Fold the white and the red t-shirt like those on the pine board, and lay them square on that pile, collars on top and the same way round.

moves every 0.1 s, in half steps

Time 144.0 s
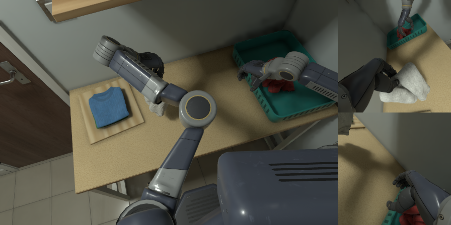C562 R565681376500600500450500587052t515514624i521580625m504580625r487581621l472582610e644631310 L474657369500600500417500444002t516459623i520442626m503443626r488450622l472448609e508618311

L495494496
hold
hold
hold
hold
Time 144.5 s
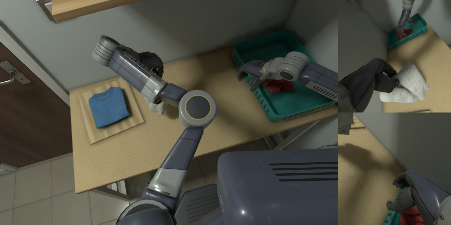C562 R565681376500600500450500587052t515514624i521580625m504580625r487581621l472582610e644631310 L474656369500600500418500443002t516459623i520442626m503443626r488450622l472448609e508617311

hold
hold
hold
hold
hold
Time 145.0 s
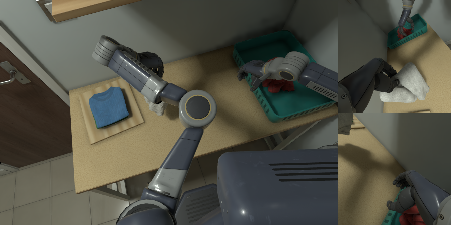C562 R565681376500600500450500587052t515514624i521580625m504580625r487581621l472582610e644631310 L474656369500600500418500443002t516459623i520442626m503443626r488450622l472448609e508617311

hold
hold
hold
hold
hold
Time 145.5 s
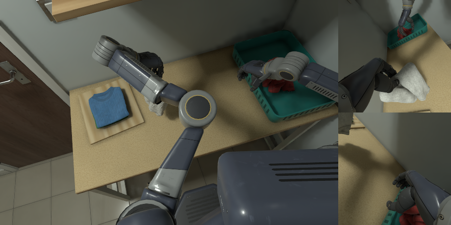C562 R565681376500600500450500587052t515514624i521580625m504580625r487581621l472582610e644631310 L474656369500600500418500443002t516459623i520442626m503443626r488450622l472448609e508617311

hold
hold
hold
hold
R497498495 L499498498500496500500
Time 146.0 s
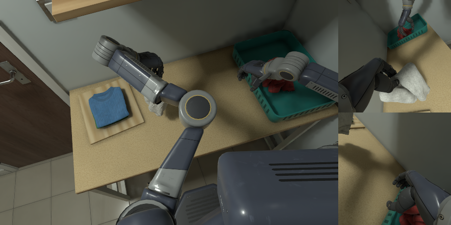C562 R565681376500600500450500587052t515514624i521580625m504580625r487581621l472582610e644631310 L474656369500600500418500443002t516459623i520442626m503443626r488450622l472448609e508617311

R494500494503498501500 L500498500500492500500
R493500490504494503500 L501498502502488499500
R493502488505492504500 L502500504502484499500
R490502485506490506500 L504500507503482501500
R489504483506490506500 L504500507503480501500
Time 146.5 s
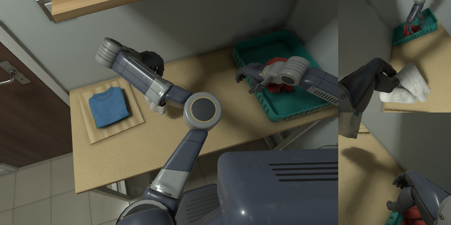C562 R563682374496600504445495583052t515514624i521580625m504580625r487581621l472582610e646634307 L475657371500600501427501432002t516459623i520442626m503443626r488450622l472448609e511618310

R489504483506490506500 L506498506502478499500
R489504483506488506500 L504498507502478499500
R489504483506488506500 L504500507502478499500
R490504485505490504500 L504500507502478499500
R488504486506490506500 L504500507503478501500e518502490
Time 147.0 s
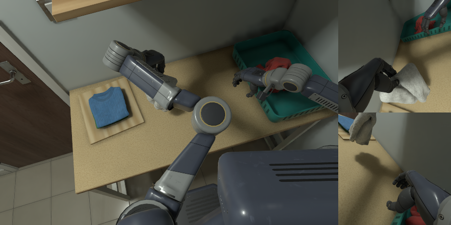C562 R560684370490599508437488576052t515514624i521580625m504580625r487581621l472582610e647639303 L477657374501600503443502418002t515459623i520442626m503443626r488450622l472448609e516619308

R487502484506488506500 L504500507503478501500e520498487
R489502483506488506500 L504498507502478499500e516506491
R489504483506490506500 L504498507502478499500e516508491
R489504483506490506500 L504500507502478499500
R489504483506490506500 L504500507502478499500
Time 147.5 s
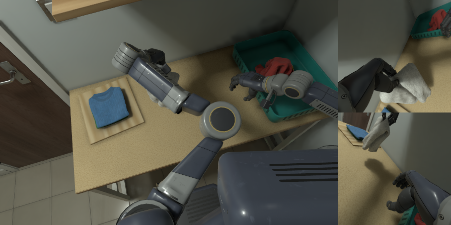C562 R557685366483598512430479568052t515514624i521580625m504580625r487581621l472582610e649644299 L478657377501600504462504408002t515459623i520442626m503443626r488450622l472448609e521620305

R490502485506490506500 L504500507503478501500
R490504485506488506500 L504500507503478501500
R487504484506488506500e501510490 L504500507502478499500
R487504484505490504500e501510493 L504500507502478499500
R489504483505490504500e498516492 L507498508502478499500
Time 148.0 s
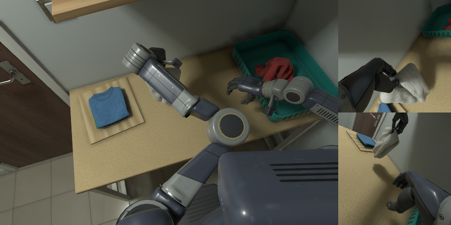C562 R554686363477596515425473560052t515514624i521580625m504580625r487581621l472582610e649649296 L480657380500600506482506402002t515459623i520442626m503443626r488450622l472448609e526623301

R490502485506488506500 L505498509502478499500
R490502485506488506500 L504500507503478501500
R490504485506490506500 L504500507503478501500
R487504484506490506500 L504500507502478499500e510508493
R487504484506490506500 L504500507502478499500e512506489
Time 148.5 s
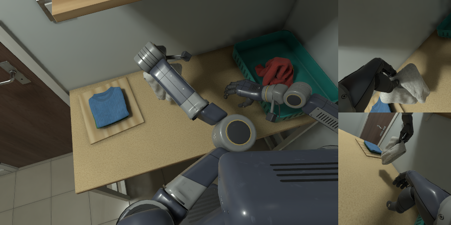C562 R551688359469594517421465550052t515514624i521580625m504580625r487581621l472582610e649654292 L481657383499600507504507400002t515459623i520442626m503443626r488450622l472448609e530626299

R490504485506490506500 L504500507502478499500
R490504485506488506500 L506498506502478499500
R490504485505490504500 L504498507503480501500
R492502489505492504500 L503500505503484501500
R493500490504494503500 L502498504502488499500
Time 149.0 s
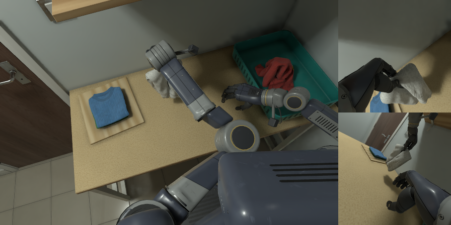C562 R548689356463591518418459540052t515514624i521580625m504580625r487581621l472582610e648661288 L483658385498600509522509403002t515459623i520442626m503443626r488450622l472448609e532630296

R493502492501496502500 L500498500500492500500
L499500498500496500500
hold
hold
hold
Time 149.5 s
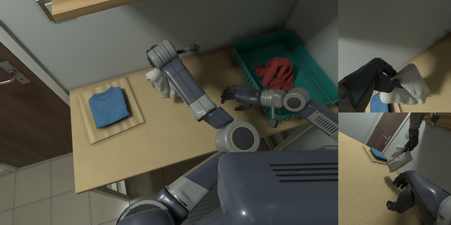C562 R547689356462591518418458539052t515514624i521580625m504580625r487581621l472582610e647662288 L483658386498600509525509404002t515459623i520442626m503443626r488450622l472448609e533630296

hold
hold
hold
hold
hold
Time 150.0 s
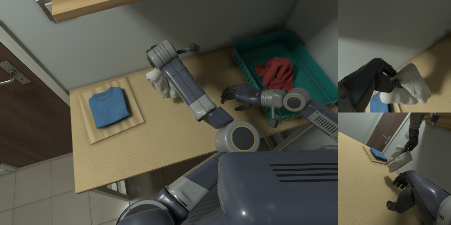C562 R547689356462591518418458539052t515514624i521580625m504580625r487581621l472582610e647662288 L483658386498600509525509404002t515459623i520442626m503443626r488450622l472448609e533630296

hold
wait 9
Le493524508
Re500498500 Le485554518
Le477568517
L496498497e469566519
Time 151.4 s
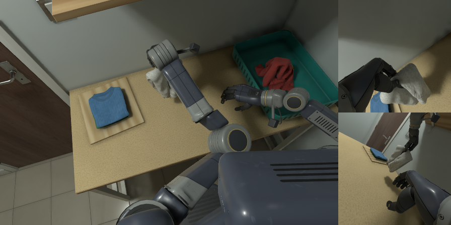C562 R547689356462591518418458539052t515514624i521580625m504580625r487581621l472582610e647662288 L483657386497600509525509404002t515459623i520442626m503443626r488450622l472448609e530640299

Le465562519
Le461560517
Le457554517
Le454548516
Le450544516
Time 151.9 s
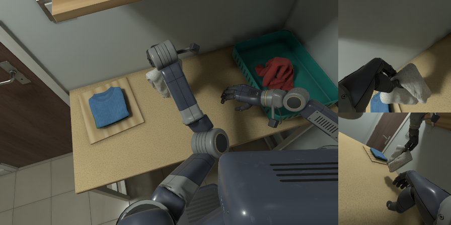C562 R547689356462591518418458539052t515514624i521580625m504580625r487581621l472582610e647662288 L483657386497600509525509404002t515459623i520442626m503443626r488450622l472448609e519656303

R501498497 L498500501e453536514
R504498500499500498500 L497502511502500499500e466520512
R509498504497502495500 L494506522e476506511
R515498506498504492500 L491508534504500500500
R517498507496506489500 L492512539507500501500
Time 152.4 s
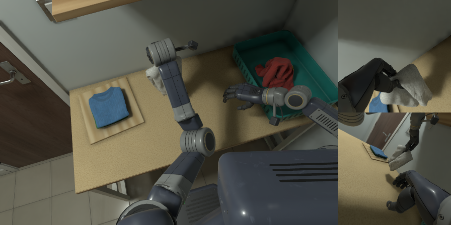C562 R550689357467593517417463542052t515514624i521580625m504580625r487581621l472582610e648659289 L482660392497599511525511404002t515459623i520442626m503443626r488450622l472448609e510661306

R520498507493508488500 L491518537508500502500
R517498507493508488500e506460519 L492522532508500502500
R509498504493506488500 L495524521508498502500
R504498503494504489500 L500526504508498502500
L504530491510500501500
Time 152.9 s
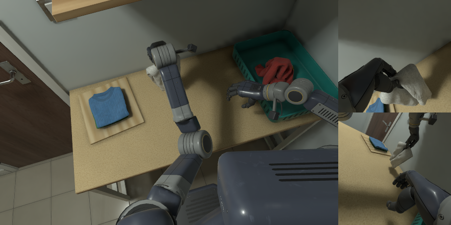C562 R554689359478597512416474549052t515514624i521580625m504580625r487581621l472582610e650650294 L481667399495598518525518405002t515459623i520442626m503443626r488450622l472448609e508665305

L506532478509500500500
L510536467507500501500
L511538462506500503500
L510538460506500503500
L509536463508500502500
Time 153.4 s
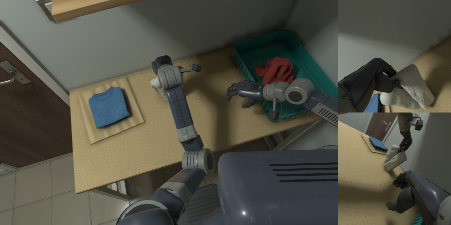C562 R554689359478597512416474549052t515514624i521580625m504580625r487581621l472582610e650650294 L484677390493597525524526407002t515459623i520442626m503443626r488450622l472448609e510679294

L508534464510500501500
L508532464510500501500
R498498496502502499500 L508532464508500502500e499540448
L508532464508500502500e495538446
R499498498500500500500 L509532463510500501500e486540441
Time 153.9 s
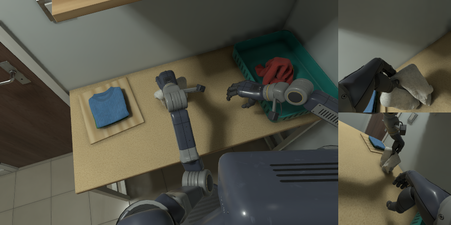C562 R554689359478597513417474549052t515514624i521580625m504580625r487581621l472582610e650649294 L486686381491594534524535409002t515459623i520442626m503443626r488450622l472448609e509691280

L509532463511500503500e481540440
L508534464511500503500e478538439
L508532464510500501500
L509530463510500501500
L508532461508500502500
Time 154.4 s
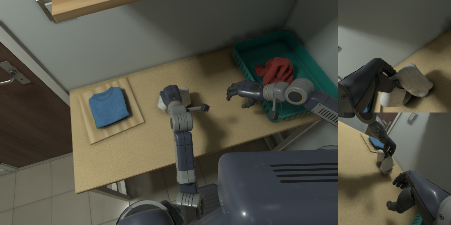C562 R554689359478597513417474549052t515514624i521580625m504580625r487581621l472582610e650649294 L489695372489589543523545413001t515459623i520442626m503443626r488450622l472448609e502702262

L508532461508500502500
L508532464508500502500
L508532464508500502500
L508532464508500502500
L508532461508500502500
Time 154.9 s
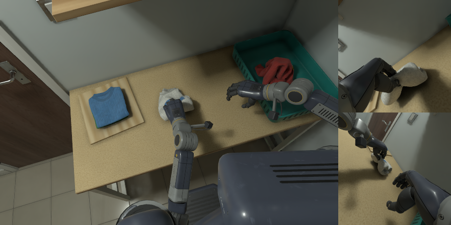C562 R554689359478597513417474549052t515514624i521580625m504580625r487581621l472582610e650649294 L491704362487585550521552417001t515459623i520442626m503443626r488450622l472448609e488707246

L508532461507500501500
L508528461507500501500
L510524460507500501500
L509522459
L508518459503500501500
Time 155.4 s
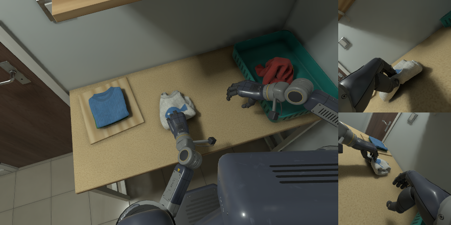C562 R554689359478597513417474549052t515514624i521580625m504580625r487581621l472582610e650649294 L494712351486582555521557421001t515459623i520442626m503443626r488450622l472448609e470707237

L508514461
L507510467
L505506477
L505504484
L501502490
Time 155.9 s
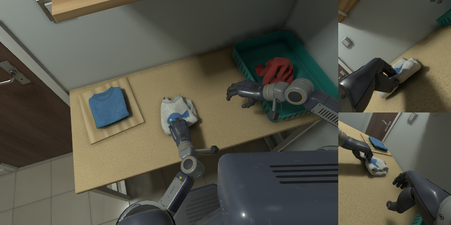C562 R554689359478597513417474549052t515514624i521580625m504580625r487581621l472582610e650649294 L496714345486582556520558421002t515459623i520442626m503443626r488450622l472448609e462705234

hold
hold
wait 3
Le512502493
Le521502489
Le521502489
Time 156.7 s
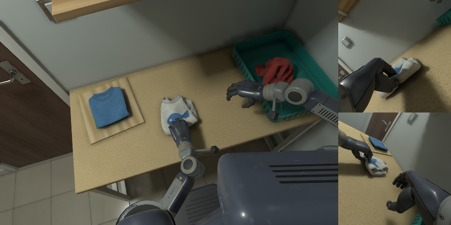C562 R554689359478597513417474549052t515514624i521580625m504580625r487581621l472582610e650649294 L496714345486582556521557421002t515459623i520442626m503443626r488450622l472448609e464706232

hold
Le518502490
hold
Le519500492
Le519500489
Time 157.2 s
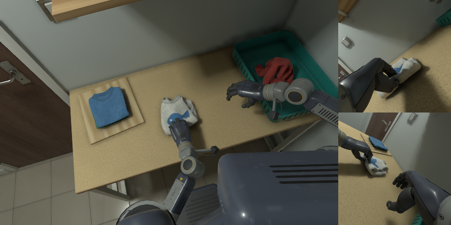C562 R554689359478597513417474549052t515514624i521580625m504580625r487581621l472582610e650649294 L496714345486582556520557421002t515459623i520442626m503443626r488450622l472448609e468706229

Le519500492
Le517500493
Le517498493
Le517498493
Le517500493
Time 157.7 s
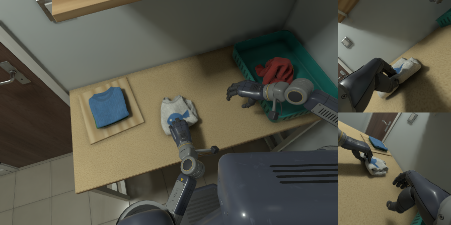C562 R554689359478597513417474549052t515514624i521580625m504580625r487581621l472582610e650649294 L496714345486582556520557421002t515459623i520442626m503443626r488450622l472448609e473706227

Le519500492
Le519498492
Le520498491
Le520498491
Le523496492
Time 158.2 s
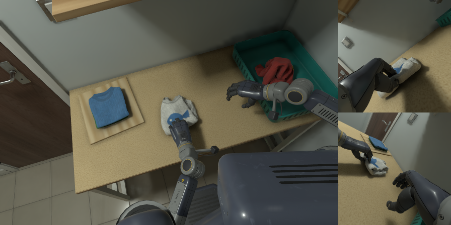C562 R554689359478597513417474549052t515514624i521580625m504580625r487581621l472582610e650649294 L496714345486582556520557421002t515459623i520442626m503443626r488450622l472448609e478705224

Le525496491
Le528496489
Le531494490
Le535494490
Le539492488
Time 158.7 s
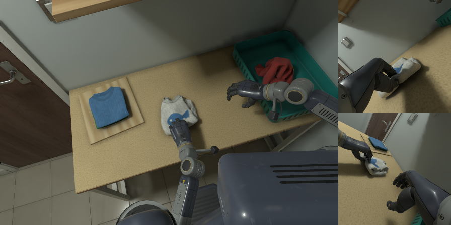C562 R554689359478597513417474549052t515514624i521580625m504580625r487581621l472582610e650649294 L496714345486582556521557421002t515459623i520442626m503443626r488450622l472448609e486704221

Le543488488
Le549486489
Le556484490
R502498499 L499498498e547486495
R513496502499504498500 L498492501497500499500e511498508
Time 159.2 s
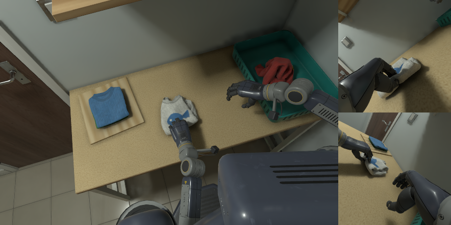C562 R554689359478597513417474549052t515514624i521580625m504580625r487581621l472582610e650649294 L496714345486582555521557421002t515459623i520442626m503443626r488450622l472448609e500700219

R524492507498510496500 L497486506495500498500e480512522
R536490512495516496500 L497478511494498497500e465522537
R548488517494520494500 L499474510489500497500
R556486520493522492500 L501466511486500496500
R554486520493524492500e510466485 L503464510486500496500
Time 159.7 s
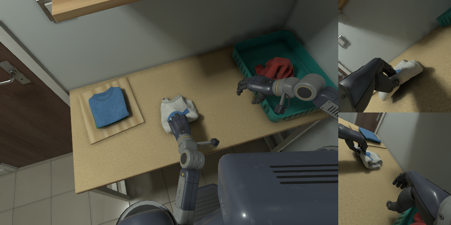C562 R566686363484598511424481563052t515514624i521580625m504580625r487581621l472582610e652644290 L496707348488587548522550416002t515459623i520442626m503443626r488450622l472448609e489706231

R540490515496520493500 L500476504488502495500e350510609
R525492509497514495500 L497484499489500497500e360486606
R519492506498512496500 L500480500493500499500e411480587
R522492506498514496500 L501476502493500499500e462484564
R521494505494520494500 L503468501489500497500
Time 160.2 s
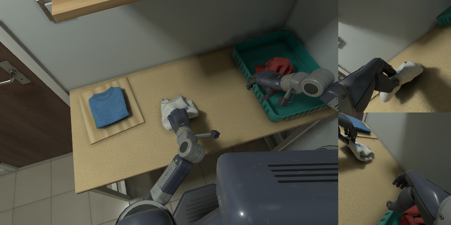C562 R575684367490599510435486574052t515514624i521580625m504580625r487581621l472582610e653638288 L496702349489591540523541412002t515459623i520442626m503443626r488450622l472448609e460705255

R516494505493522492500 L504458503486500496500
R506496503495516496500 L504452503486500496500
R500498500 L506448499486500496500
L508442493487500498500
L509438491489500497500
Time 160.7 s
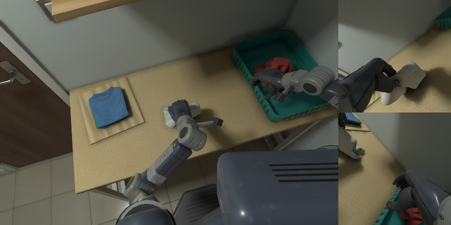C562 R578684368495600507444491582052t515514624i521580625m504580625r487581621l472582610e653634289 L498690349492595529524530408002t515459623i520442626m503443626r488450622l472448609e457696278

L509436488489500497500
R498498496499500498500 L510436485489500497500
L508454489492500498500
L505472493495500498500
L515468499500504496500e464444542
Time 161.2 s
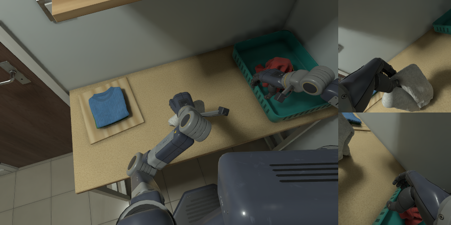C562 R578684368495600507443492582052t515514624i521580625m504580625r487581621l472582610e653633290 L501676346495598520525521405002t515459623i520442626m503443626r488450622l472448609e460687293

L513472495501504497500e403380560
L492490489494498501500e401374545
L486494487492496502500e449422523
L499482489495498498500e481442519
L510468485492500498500e478416526
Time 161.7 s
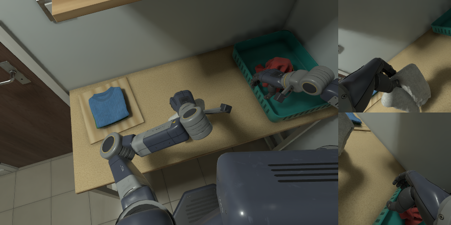C562 R578684368495600507443492582052t515514624i521580625m504580625r487581621l472582610e653633290 L502670344496599516525517405002t515459623i520442626m503443626r488450622l472448609e443662304

L511464478489500497500e481404524
L511470474489500497500e491422516
L512478471489500497500e497438511
L515484465489500497500e500440509
L518490454489500497500e499440507
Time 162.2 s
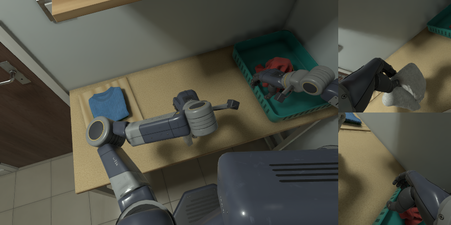C562 R578684368495600507443492582052t515514624i521580625m504580625r487581621l472582610e653633290 L506663337498600506525507403002t515459623i520442626m503443626r488450622l472448609e441640309

L521492443489500497500e505440509
L522490436492500498500e513438507
L524492430492500498500e517438507
L524494430489500497500e521442505
L523492433489500497500e527446504
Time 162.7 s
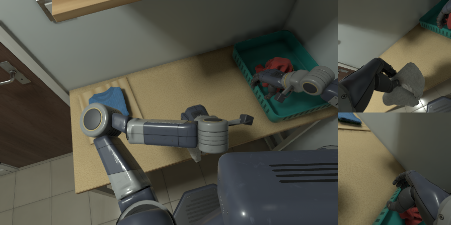C562 R578684368495600507443492582052t515514624i521580625m504580625r487581621l472582610e653633290 L513661319501600498526497403002t515460623i520442626m503443626r488450622l472448609e445623311

L520494437490500499500e522446502
L520496444489502497500e519450497
L514496454489502497500e511462494
L510496467492500498500e505476497
L505504479492500498500e503484494
